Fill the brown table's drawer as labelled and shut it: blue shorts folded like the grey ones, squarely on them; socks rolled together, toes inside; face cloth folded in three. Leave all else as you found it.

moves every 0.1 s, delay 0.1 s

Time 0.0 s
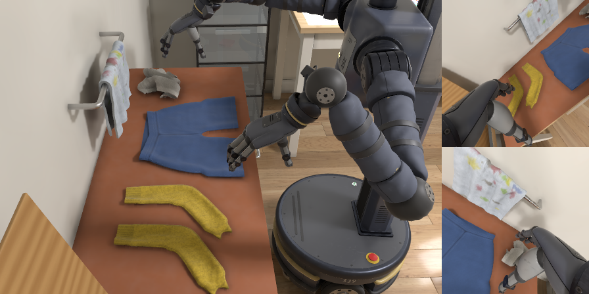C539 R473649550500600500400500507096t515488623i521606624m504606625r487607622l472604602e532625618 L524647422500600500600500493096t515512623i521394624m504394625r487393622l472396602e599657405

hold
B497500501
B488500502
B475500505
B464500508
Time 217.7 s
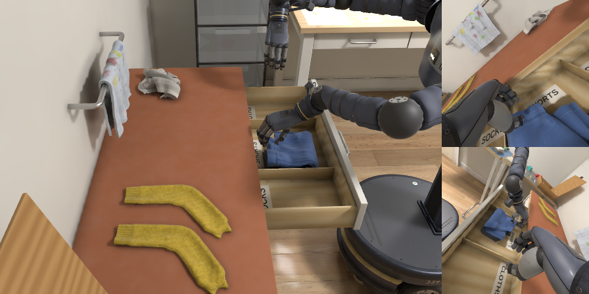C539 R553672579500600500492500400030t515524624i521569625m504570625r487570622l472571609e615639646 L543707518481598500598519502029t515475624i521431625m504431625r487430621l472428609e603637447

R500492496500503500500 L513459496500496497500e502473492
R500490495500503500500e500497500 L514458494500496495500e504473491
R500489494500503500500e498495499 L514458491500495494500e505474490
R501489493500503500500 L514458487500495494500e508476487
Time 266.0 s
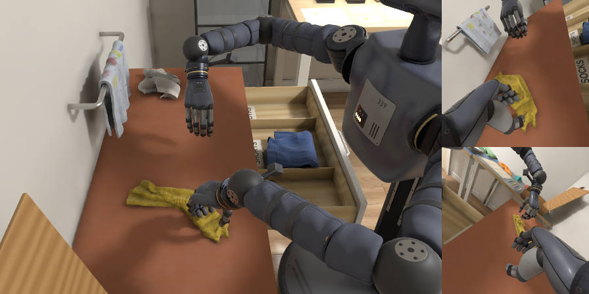C539 R492677491502599486512485402036t515521624i521572625m504572625r488573621l472575609e538642578 L500688418497600505563506423037t515479624i521427626m504427625r487426622l472424610e570627338

Le502500498
hold
hold
L501506500
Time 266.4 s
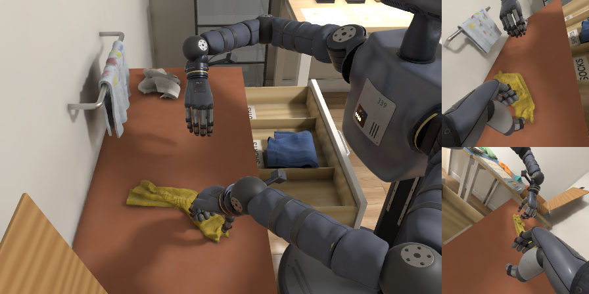C539 R492676491502599486512485402036t515521624i521572625m504572625r488573621l472575609e538641578 L501689417496600506563507423038t515480624i521427625m504427625r487426622l472424610e570627338

L501511501
L500513501
L500512500
L501507500
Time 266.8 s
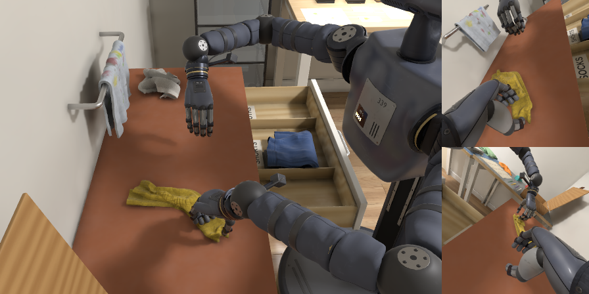C539 R492677491502599486512486402036t515521624i521572625m504572625r488573621l472575609e538642578 L501693417496600506563507423038t515480624i521427625m504427625r487426622l472424610e570630338

hold
L500500500
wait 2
L500501500
L500502500
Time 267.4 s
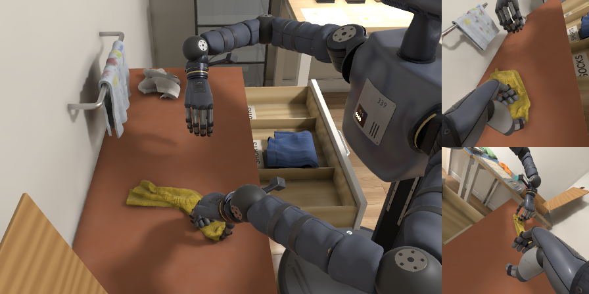C539 R492677491502599486512486402036t515521624i521572625m504572625r488573621l472575609e538642578 L501695417496600506563507423038t515480624i521427625m504427625r487426622l472424610e570630338

L500503500
L500503500
L500502500
L500503500
hold
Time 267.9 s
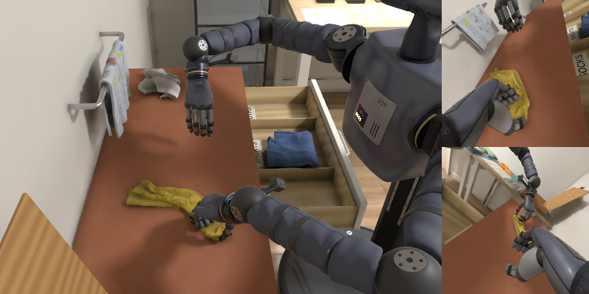C539 R492676491502599486512486402036t515521624i521572625m504572625r488573621l472575609e538642578 L501695417496600505563507423039t515480624i521427625m504427625r487426622l472424610e569630338

hold
L500503500t501496500i500504500m500505500r500506500l501504500
L499503501
L498503502i500504500m500505500r500506500l500504500
L498503503t500495500i500504500m500505500r500506500l500504500
L498502503i500504500m500505500r500506500l500504500
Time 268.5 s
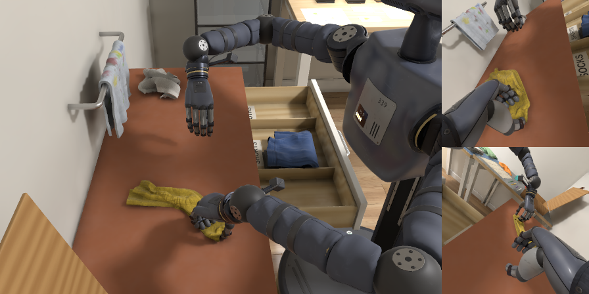C539 R492676491502599486512486402036t515521624i521572625m504572625r488573621l472575609e538642578 L500695418496600505563507423034t515480624i521430625m504431625r487431622l473427610e569630339

L498502503t501500500i500504500m500505500r500506500l500505500
L498502503t500501500i500504500m500505500r500506500l500505500
L498503503i500504500m500505500r500506500l500506500
L498503503i500504500m500505500r500506499l500506500
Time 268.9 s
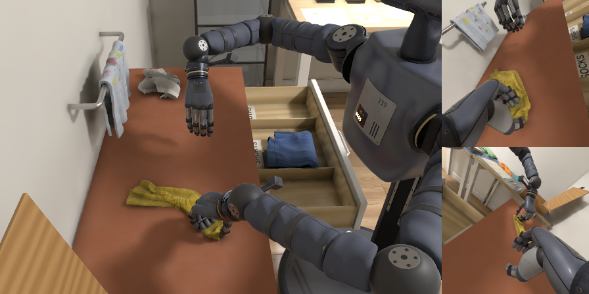C539 R492677491502599486512486402036t515521624i521572625m504572625r488573621l472575609e538642578 L500695419496600505563507423029t515480624i521435625m504437625r487439622l472433610e568631340

L498503502i500504500m500505500r500506499l500506500
L498503502i500504500m500505500r500506500l500506500
L498503502i500504500m500505500r500505500l500506500
L498503503i500504500m500505500r500505500l500506500
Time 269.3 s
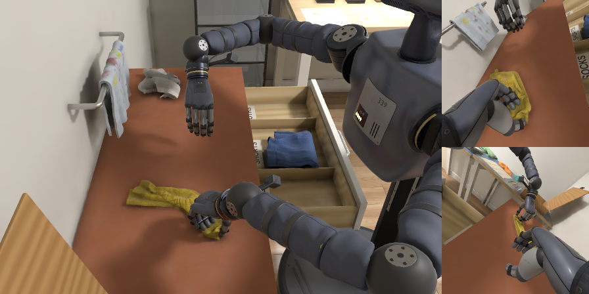C539 R492676491502599486512486402036t515521624i521572625m504572625r488573621l472575609e538642578 L499695420496600505563506423025t515482625i521441625m504444625r487447622l472441610e567631341

L498502503i500504500m500505500r500506500l500506499
Li500505500m500505500l500506499
Li500505500m500505500l501505500
Li500505500m500505500
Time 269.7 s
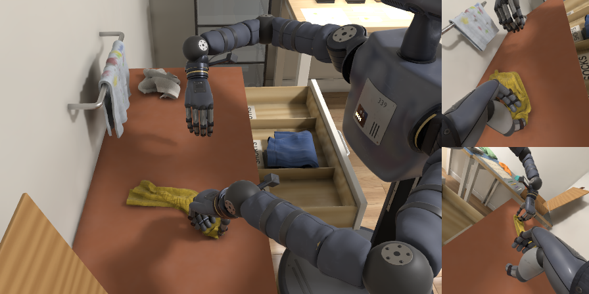C539 R492677491502599486512486402036t515521624i521572625m504572625r488573621l472575609e538642578 L498695420496600505563506423019t515482624i521446625m504450626r487453622l472449609e566631341

Li500505500
Li500505499
Lt501484498i500504498m500503498
Lt503468492i499511495m501506496
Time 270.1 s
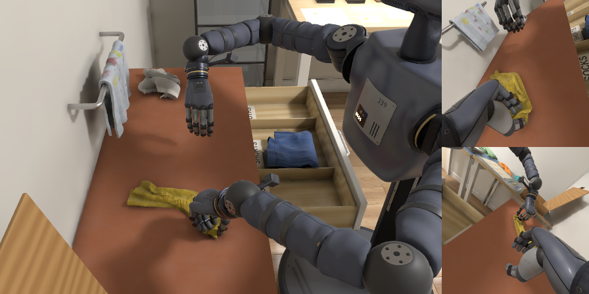C539 R492676491502599486512486402036t515521624i521572625m504572625r488573621l472575609e538642578 L498695421496600505563507423014t514481624i521451625m504454626r487454622l473451610e566631341

L500502500t505456483i498517491m501509494
Lt505460481i497518490m501509494
hold
L500499500t505462481i497521488
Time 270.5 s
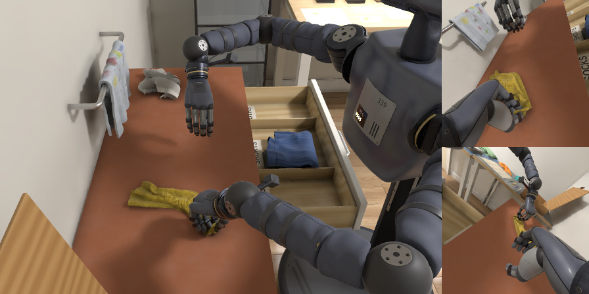C539 R492677491502599486512486402036t515521624i521572625m504572625r488573621l472575609e538642578 L498696421496600505563507423000t516468623i521454624m505456624r487454622l473451610e566631341

L501496499499500499500t505462481m501509495
L501492498498500498500t505461481
L501488499496500498500
L500488500494500496500
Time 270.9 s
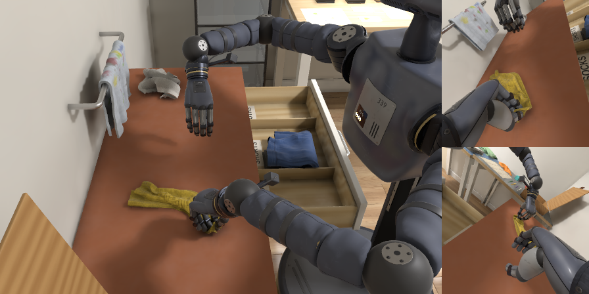C539 R492677491502599486512486402036t515521624i521572625m504572625r488573621l472575609e538642578 L498694420498600503563504423000t516466623i521452625m504456624r487454622l473451610e565629341

L498488502492500494500
L496490504489500491500
L495490506488500490500
L494492508487500490500
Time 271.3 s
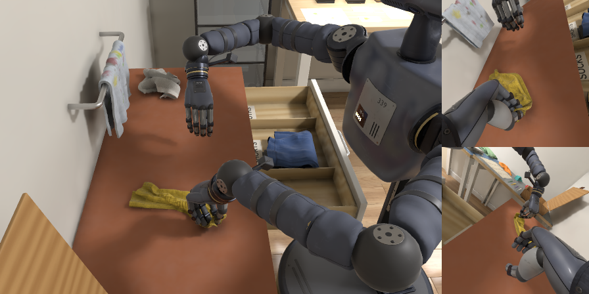C539 R492676491502599486512486402036t515521624i521572625m504572625r488573621l472575609e538642578 L498689421509599490562487423000t516466623i521452625m504456624r487454622l473451610e558622348

L493495509487500490500
L493498510488500491500
L493501510488500491500
L492502511489500492500
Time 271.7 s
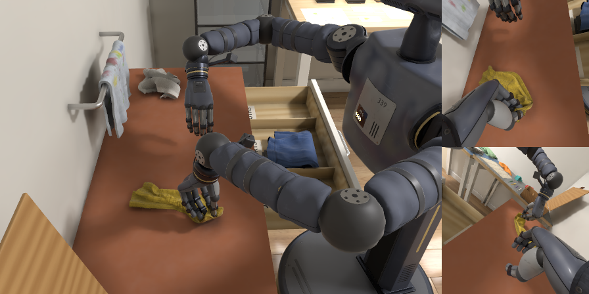C539 R492677491502599486512486402036t515521624i521572625m504572625r488573621l472575609e538642578 L495687424523593472559464428000t516466623i521452625m504456624r487454622l473451610e548619362

L491502512490500492500
L493501509492500494500
L496501506495500497500e493497518
L499501503498500499500e497497509
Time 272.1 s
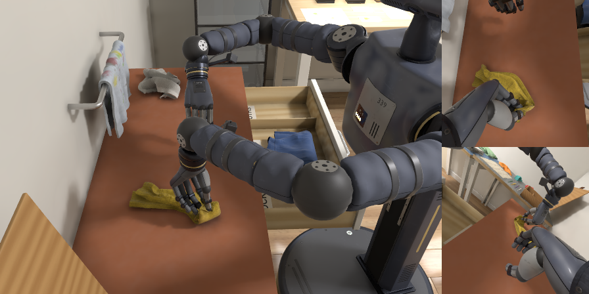C539 R492677491502599486512486402036t515521624i521572625m504572625r488573621l472575609e538642578 L492687428533586460554449434000t516466623i521452625m504456624r487454622l473451610e542618374

hold
hold
hold
L498502501499501499500
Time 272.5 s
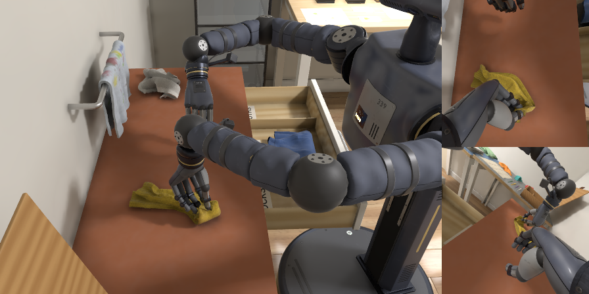C539 R492676491502599486512486402036t515521624i521572625m504572625r488573621l472575609e538642578 L492687428533585459554448434000t516466623i521452625m504456624r487454622l473451610e542618375

L497505503498501498500
L496507505497500498500
L496507505497500498500
L496506504497500498500
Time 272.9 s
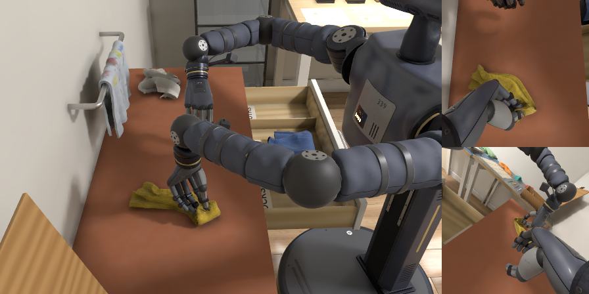C539 R492677491502599486512486402036t515521624i521572625m504572625r488573621l472575609e538642578 L491690430536583456552444436000t516466623i521452625m504456624r487454622l473451610e539620380

L497505504
L498503503499500499500
hold
hold
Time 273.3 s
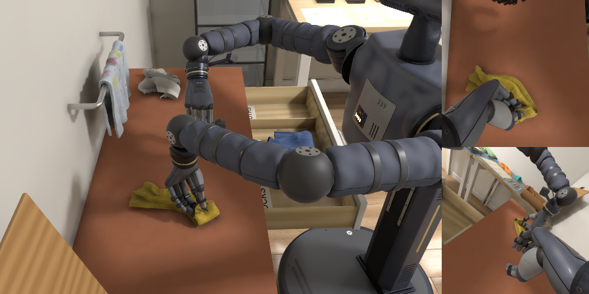C539 R492677491502599486512486402036t515521624i521572625m504572625r488573621l472575609e538642578 L490691431537581455551441437000t516466623i521452625m504456624r487454622l473451610e538621383

hold
L500500500500500501500t504465483i497521489m501507495r500498500l499499500
L500500501501500502500t502479492i499507496m500496499r500492500l499495500
L499499501503500503500t500499500i500489501m500483501r499484501l499484500
L498498501505500503500t499509501i499483501m499479501r500484500l499481500
